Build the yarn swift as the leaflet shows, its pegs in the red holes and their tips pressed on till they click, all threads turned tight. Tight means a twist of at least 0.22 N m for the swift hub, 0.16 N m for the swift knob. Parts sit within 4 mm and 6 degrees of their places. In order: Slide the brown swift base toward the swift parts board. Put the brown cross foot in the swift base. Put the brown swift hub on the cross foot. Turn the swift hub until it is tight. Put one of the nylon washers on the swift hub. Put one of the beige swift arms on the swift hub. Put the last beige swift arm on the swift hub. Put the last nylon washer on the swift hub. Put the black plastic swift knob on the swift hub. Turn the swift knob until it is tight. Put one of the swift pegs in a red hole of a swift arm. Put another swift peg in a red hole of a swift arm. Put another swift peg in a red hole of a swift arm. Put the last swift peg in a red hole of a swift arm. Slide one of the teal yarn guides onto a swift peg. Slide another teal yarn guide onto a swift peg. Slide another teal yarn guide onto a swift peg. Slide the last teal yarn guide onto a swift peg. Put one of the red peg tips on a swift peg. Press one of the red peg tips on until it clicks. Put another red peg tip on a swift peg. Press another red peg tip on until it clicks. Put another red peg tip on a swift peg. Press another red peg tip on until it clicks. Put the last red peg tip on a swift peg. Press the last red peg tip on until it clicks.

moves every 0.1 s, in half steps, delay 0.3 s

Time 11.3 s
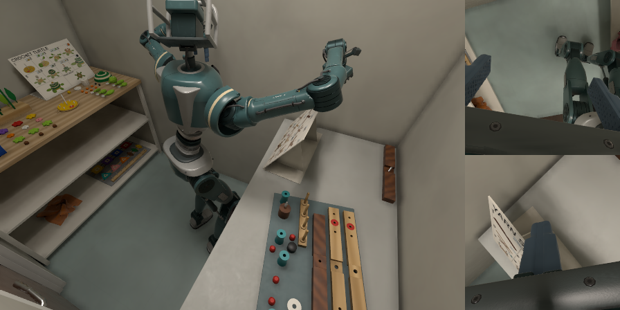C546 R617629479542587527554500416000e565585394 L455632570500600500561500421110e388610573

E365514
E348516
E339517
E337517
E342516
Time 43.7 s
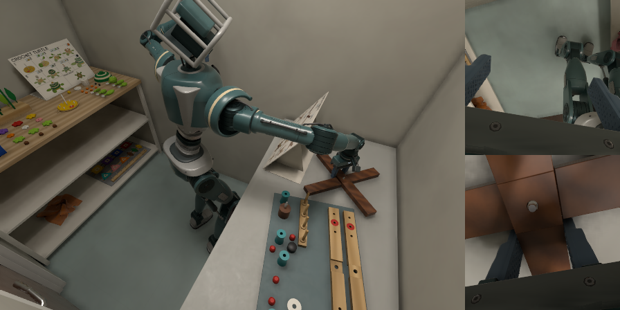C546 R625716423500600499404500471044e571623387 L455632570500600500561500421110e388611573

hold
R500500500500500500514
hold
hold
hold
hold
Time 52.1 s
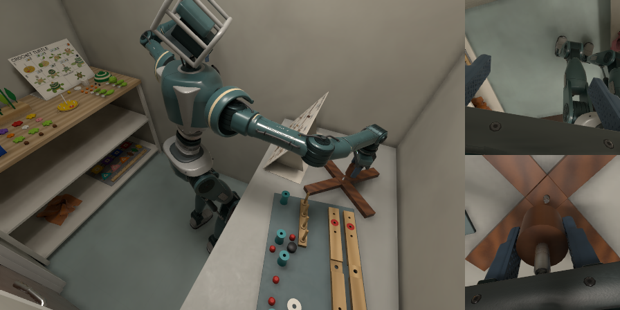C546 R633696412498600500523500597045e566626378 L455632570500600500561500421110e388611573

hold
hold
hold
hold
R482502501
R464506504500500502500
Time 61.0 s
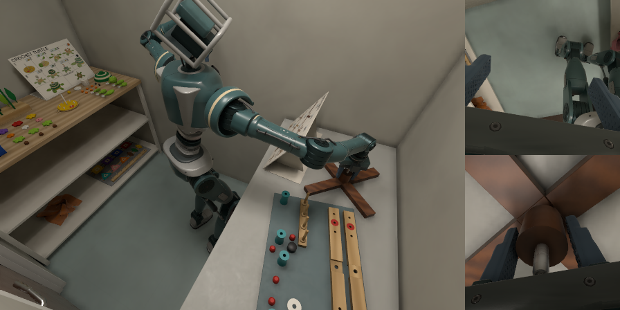C546 R628707414499600500600502492052e566630379 L455632570500600500561500421110e388611573

R500502502502380500500
R500500500502380498500e500494500
R500500500502380498500
R500500500502380500500
R500500500502390500488
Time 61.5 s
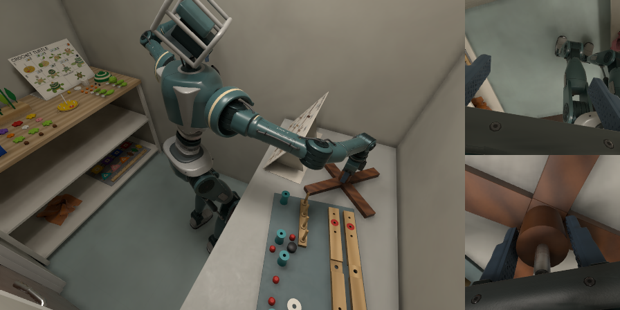C546 R628707414499600500550501587052e566631379 L455632570500600500561500421110e388611573

R500500500502432500500
R500500500500474500500
hold
R500500500500508500500
R500500500500550500500
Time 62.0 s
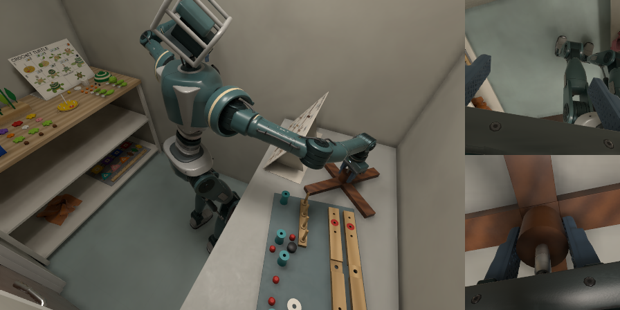C546 R628707414499600501466499594045e566630379 L455632570500600500561500421110e388611573

R500500500500594500500
R500500500498616502500
R500500498498620502500
R500500498498620502500
R500500498498618502500e502492500
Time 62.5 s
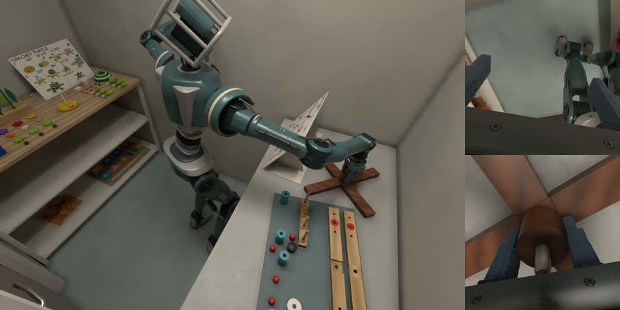C546 R628707414499600501512499599045e566630379 L455632570500600500561500421110e388611573

R500500498496618503500
R500500498497620505500
R500500500497620505500
R500500500499620504500
R498500500499618504500
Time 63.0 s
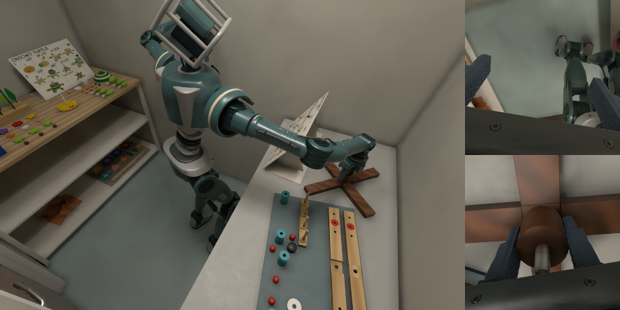C546 R628707414500600501595500533045e566630378 L455632570500600500561500421110e388611573

R498500500499620504500
R498500500499620504500
R498500500499620504500
R498500500499618504500
R498500500498618502500
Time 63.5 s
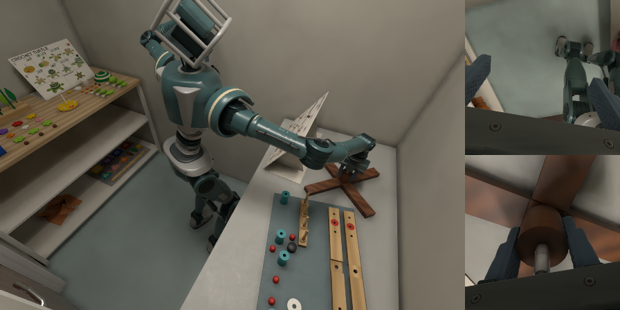C546 R628707414500600501570501429045e566630378 L455632570500600500561500421110e388611573

R498500500498620502500e502492502
R498500500498620502500
R500500500498620502500
R500500500498614502500
R500500500498588502500
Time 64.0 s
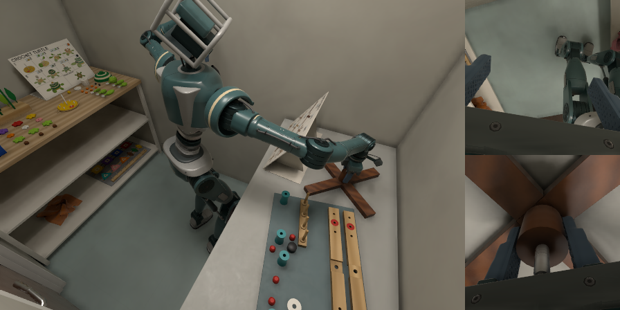C546 R628707414499600501457500410045e566629379 L455632570500600500561500421110e388611573

R500500500498558502500
R500500500498542502500
R500500500499538504500
R498500500499540504500
R498500500498546502500
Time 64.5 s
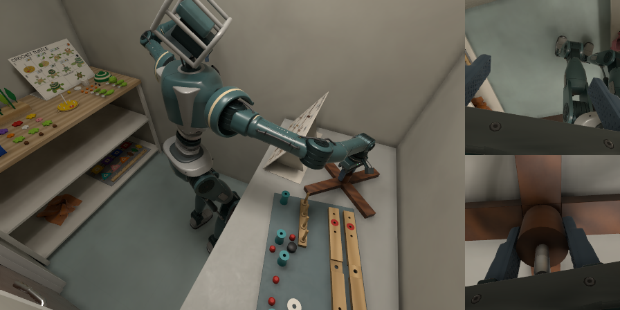C546 R628707414500600501409500459045e566630378 L455632570500600500561500421110e388611573

R498500500499572504500
R498500500499600504500
R498500500499614504500
R500500500499612504500
R500500500501572504500
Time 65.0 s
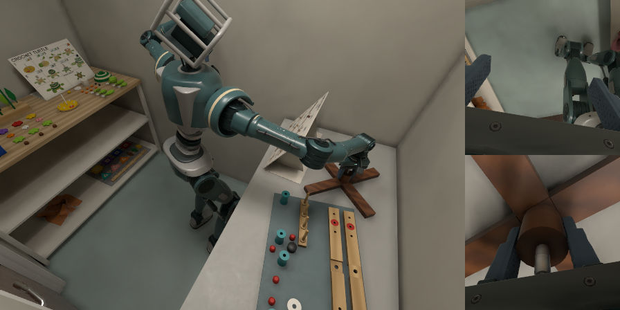C546 R628707414500600501401500511045e566630379 L455632570500600500561500421110e388611573

hold
R498500500500504502500
hold
hold
R498500500500500502510
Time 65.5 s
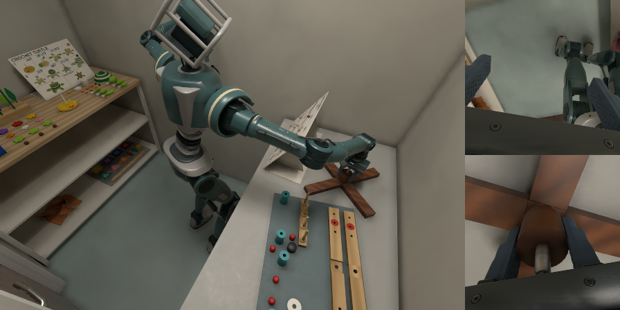C546 R628707414499600500427499568045e566630379 L455632570500600500561500421110e388611573

R500500500500500502507
R500500500
hold
R500500500500492500500
R500500500502450500500
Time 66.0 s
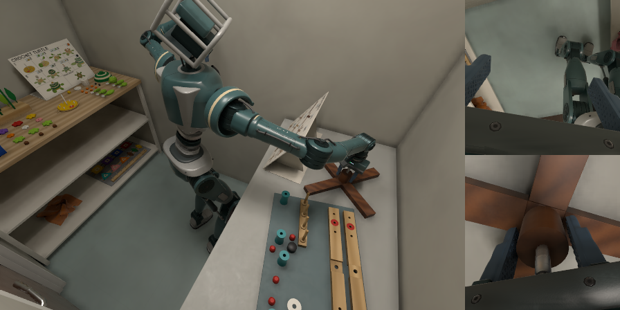C546 R628707414499600500427499568052e566630379 L455632570500600500561500421110e388611573

R500500500502406500500
R500500498502386498500e500496498
R500500500502380498500
R500500500502380498500
R500502500502380498500
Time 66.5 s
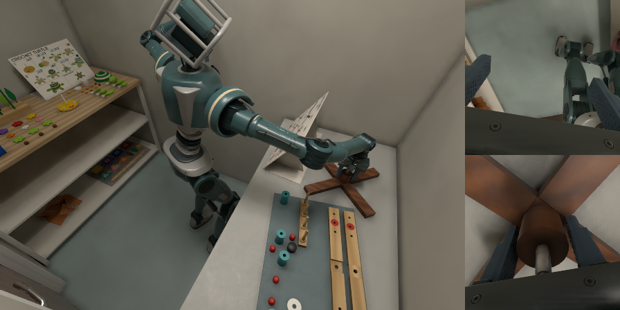C546 R628707414498600501404498528052e566631379 L455632570500600500561500421110e388611573

R500500498502382498500
R500498498502382500500
R500500500502382500500e503496504
R500502502502380498500
R500500500502380498500
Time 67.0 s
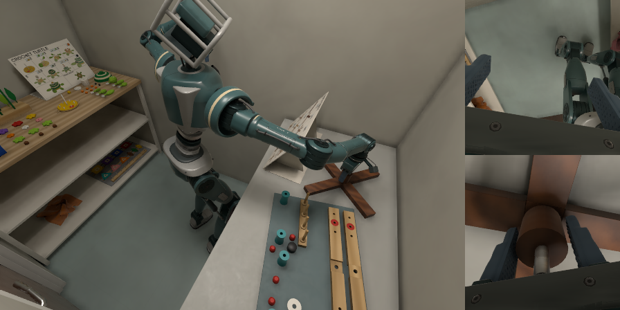C546 R628707414499600501433500426052e566630379 L455632570500600500561500421110e388611573

R500500498502380498500
R502500498502380498500
R500500500502382498500
R500500500502380500500
R500500500502380500500
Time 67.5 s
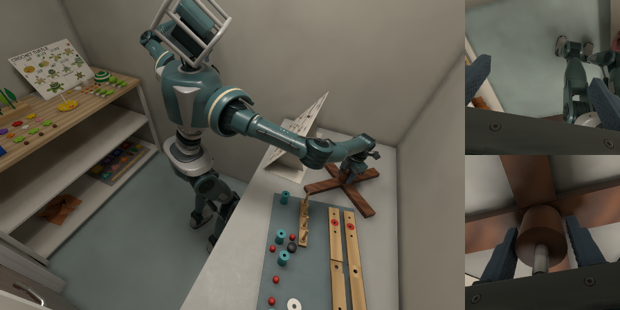C546 R628707414499600501537501407052e566630379 L455632570500600500561500421110e388611573

R500500502502382498500
R500500500502382498500e502494500
R502500500502382500500
R502498500502380500500
R500500502502380498500
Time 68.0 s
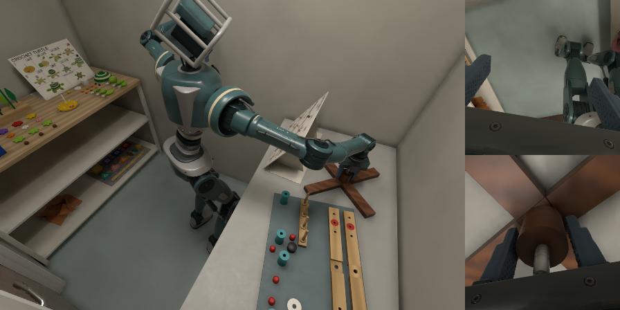C546 R628707414499600500600501493052e566631379 L455632570500600500561500421110e388611573

R500500500502380498500
R500500500502382500500
R500500500502382500500
R500500500502382498500
R500500500502388498488
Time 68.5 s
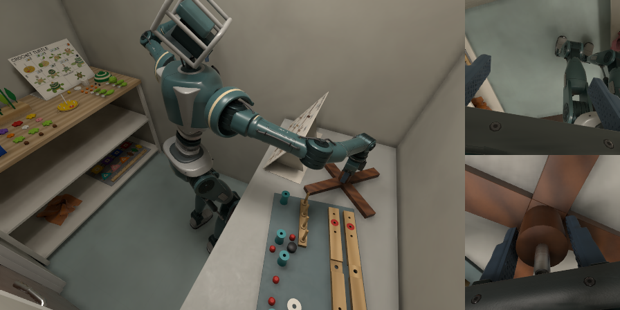C546 R628707414499600501540500592052e566631379 L455632570500600500561500421110e388611573

R500500500502428500500
R500500500500474500500
hold
R500500500500508500500e502490502
R500500500500550500500e502492502
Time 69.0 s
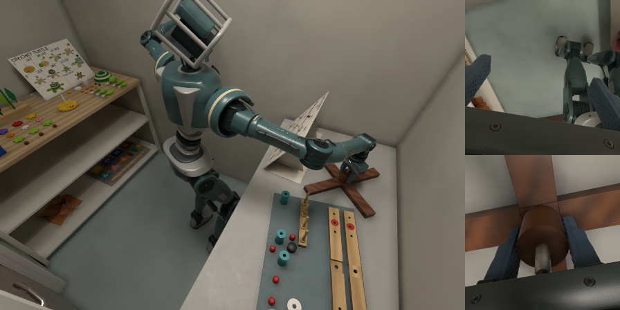C546 R628707414499600501466499594046e566631379 L455632570500600500561500421110e388611573

R500502500498596500500
R500502500498616502500
R500502498498618502500
R500502498498618502500
R500502500498620502500
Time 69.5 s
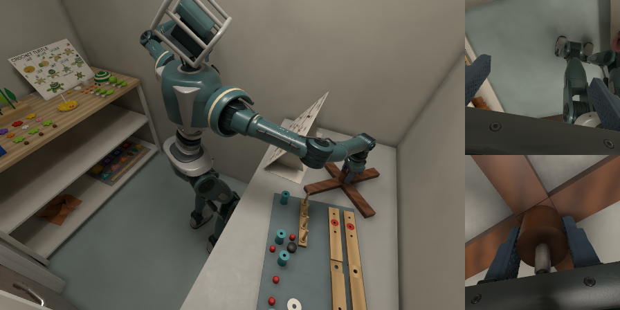C546 R628707414499600500513500599046e566630379 L455632570500600500561500421110e388611573

R500502500498620502500
R500502500496620503500
R500500498496620503500
R498500500499618504500
R498500500499620504500e503494504
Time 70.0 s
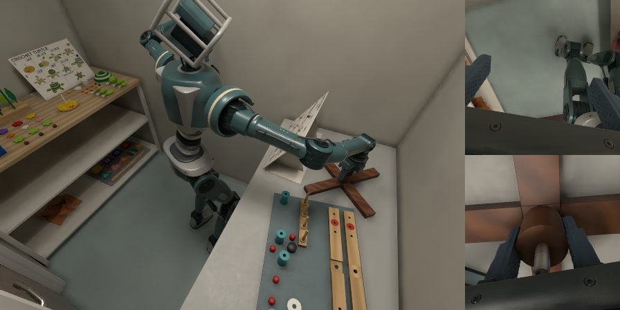C546 R628707414500600501595500532045e566630379 L455632570500600500561500421110e388611573

R498500500499620504500
R498500500499620504500
R498502500499620504500
R498502500499618504500
R498502500501620504500
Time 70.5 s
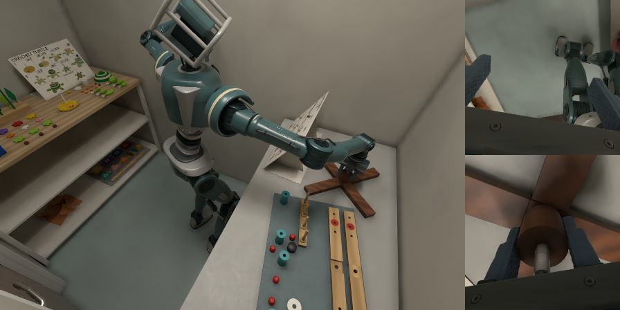C546 R628707414500600500562500421045e566630378 L455632570500600500561500421110e388611573

R498502500501620504500
R498502500501620504500
R498502500499620504500
R498502500498620502500
R498500500498620502500e502494502
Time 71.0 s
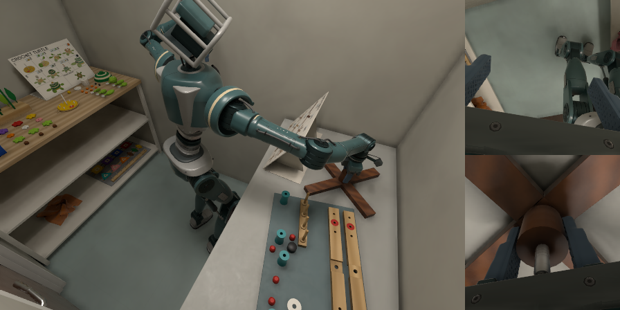C546 R628707414499600500467500405045e566630379 L455632570500600500561500421110e388611573

R500500500498618502500
R500500500498618502500
R500500500499620504500
R500500500499620504500
R500502500499612504500
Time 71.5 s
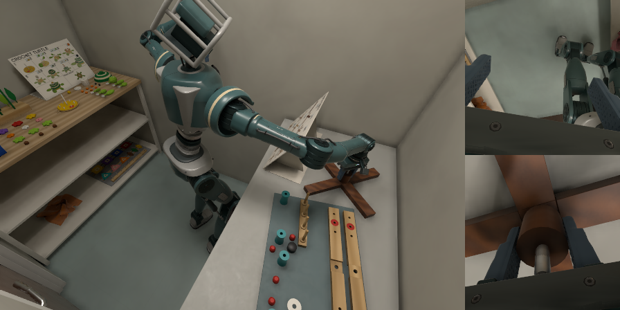C546 R628707414500600501400500499045e566630378 L455632570500600500561500421110e388611573

R500502500499570504500
R498500500501526504500
hold
hold
hold
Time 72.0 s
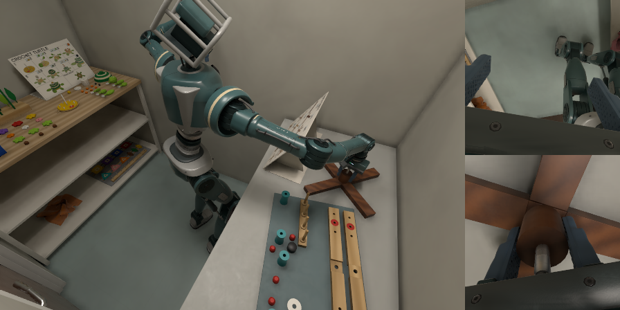C546 R628708414500600500427500568045e566630379 L455632570500600500561500421110e388611573

hold
R498502500
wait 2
R498502502500500502510
R498502500501500504507
hold
R500500500
R500500500500474500500
R500500500502426498500
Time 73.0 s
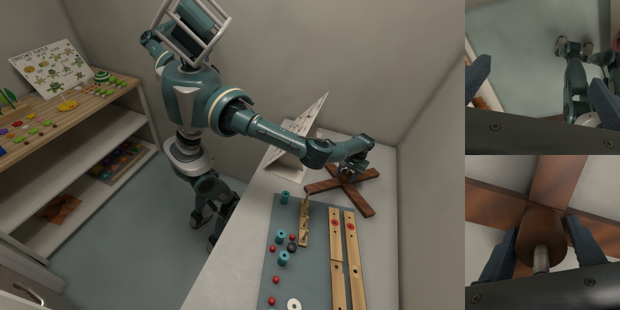C546 R628708415499600500427499568052e566630379 L455632570500600500561500421110e388611573

R500500500502392498500
R500500498502382498500
R500500500502382500500e500494500
R500498500502380500500
R500498500502380498500
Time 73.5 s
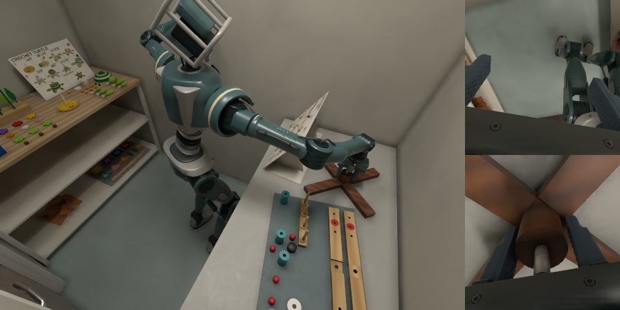C546 R628708414499600500404499528052e566631379 L455632570500600500561500421110e388611573

R500500500502380498500
R500500498502380498500
R500500500502380498500
R500500500502380500500
R500500500502382500500
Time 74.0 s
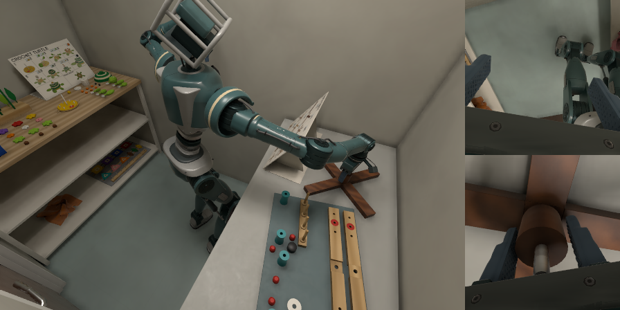C546 R628708414499600500433500426052e566630379 L455632570500600500561500421110e388611573

R500500500502382498500e502494502
R502500500502382498500
R502500500502380498500
R500502498502380500500
R500500500502382500500
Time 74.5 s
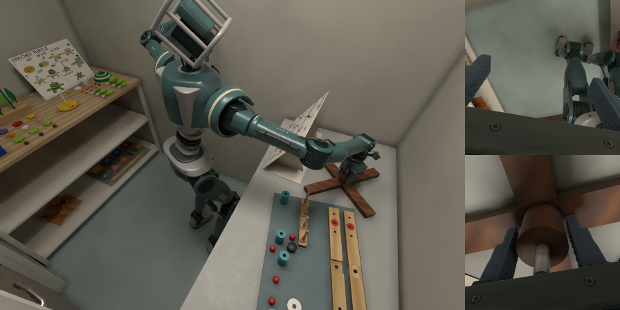C546 R627708414499600500537501407052e566630379 L455632570500600500561500421110e388611573

R500500500502382500500
R500500500502380498500
R500500500502380498500
R500500500502380500500
R500500502502382500500
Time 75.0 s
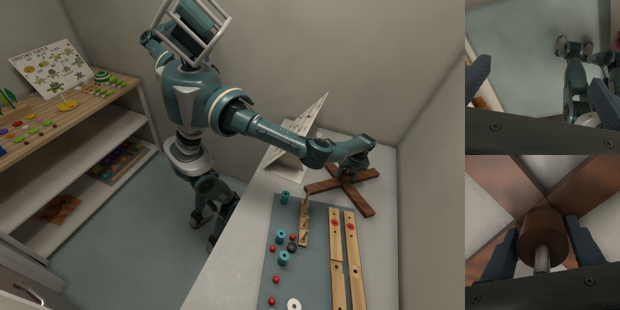C546 R628708414498600500600502493052e566630379 L455632570500600500561500421110e388611573

R500500502502382500500
R500500500502380498500e502494500
R500500500502380498500
R500498500502380500500
R500500500502408500488
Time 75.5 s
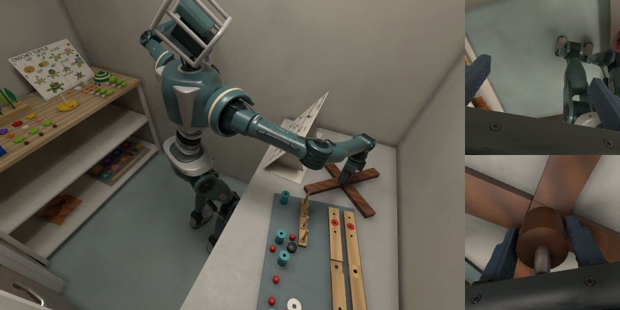C546 R628708414499600500550501586052e566631379 L455632570500600500561500421110e388611573

R500500500502456500500
R500500500500488500500
hold
hold
hold
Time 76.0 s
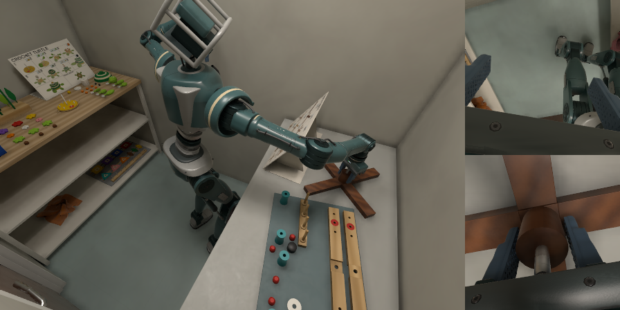C546 R628708414499600501467499594046e566630379 L455632570500600500561500421110e388611573

R500500502500528500500
R500500500500576500500
R500500500500608502500
R500500500500616502500
R500500500498618502500
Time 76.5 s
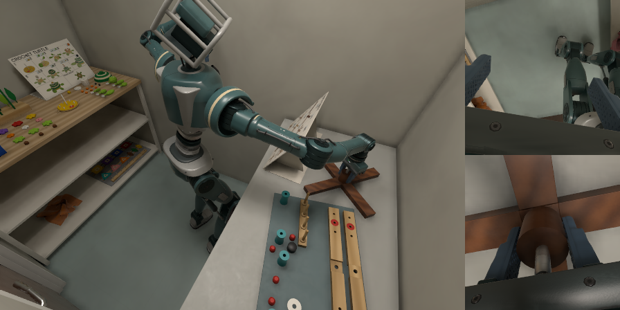C546 R628708414499600500474500596045e566630379 L455632570500600500561500421110e388611573

R500500498498620502500
R500500498498620502500e502494502
R500500498496620503500
R500500498496602503500
R498500500498570502500
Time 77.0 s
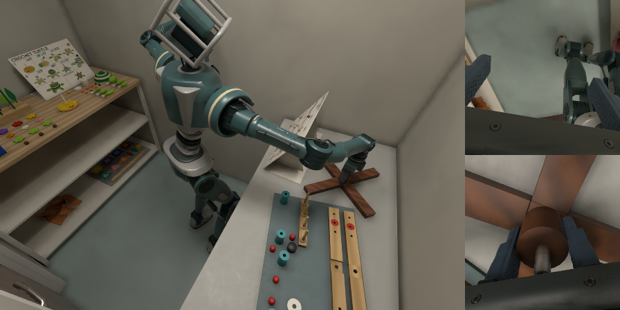C546 R628708414499600501571500570045e566631379 L455632570500600500561500421110e388611573

R498500500498548502500
R498500500498540502500
R498500500500540502500
R498500500501540504500
R498500500501556504500
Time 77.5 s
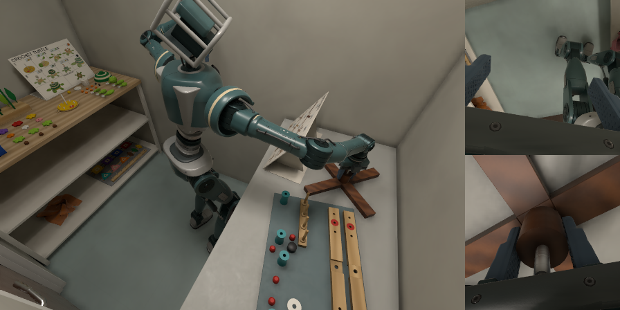C546 R628708414500600500600500497045e566630379 L455632570500600500561500421110e388611573

R498500500498588502500
R498500500499610504500
R498500500499618504500
R498500500498602502500
R498500500500570502500
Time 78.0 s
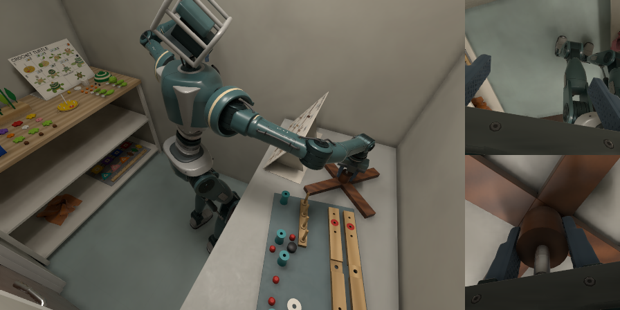C546 R628708414500600500584500446045e566630379 L455632570500600500561500421110e388611573

R498500500502548502500
R498500500500540500500e502492500
R500500500500540500500
R500500500500540502500
R500500500500558502500
